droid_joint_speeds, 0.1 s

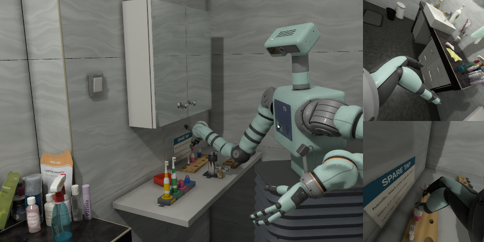R joints 29 9 56 91 -19 -82 109, 400 -655 878, 49 -36 -80, -58 -82 1, 7, tips 13 26 104, 13 54 105, 6 37 54. L joints -58 56 49 132 97 -38 96, 295 456 1034, 64 -68 -37, -52 -73 45, 81, tips 13 10 103, 18 -89 104, 3 -89 105. Torso joints 276. Base. Camera 510 1225 1401, -3 -98 -19, -100 3 -3

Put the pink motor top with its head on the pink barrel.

[-0.03, -0.08, 0.02, 0.20, 0.05, -0.08, -0.07, 0.89, 0.000, 0.000, 0.000, 0.000, 0.000, 0.000, 0.000, -0.005, 0.011, 0.00, 0.00, 0.00, 0.00, 0.00, 0.00, 0.00, 0.00, 0.000, 0.000, 0.000, 0.000, 0.000, 0.000, 0.000, 0.000, 0.000, 0.000, 0.000, 0.000, 0.00]
